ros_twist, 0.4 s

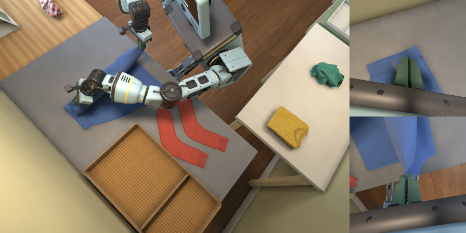R 409 -50 212, 0 1 -100, 26 -96 -1, 4. L 797 62 120, 61 -15 -77, -26 -97 -1, 3. Base. Camera 674 569 1041, -28 -24 -93, -88 46 14

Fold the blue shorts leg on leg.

right_twist: {linear: {x: -0.018, y: 0.083, z: -0.045}, angular: {x: -0.05, y: -0.02, z: 0.02}}
right_gripper: {position: 0.000}
left_twist: {linear: {x: -0.003, y: 0.037, z: -0.025}, angular: {x: -0.10, y: 0.04, z: 0.06}}
left_gripper: {position: 0.002}
cmd_vel: {linear: {x: 0.000, y: 0.000}, angular: {z: 0.000}}
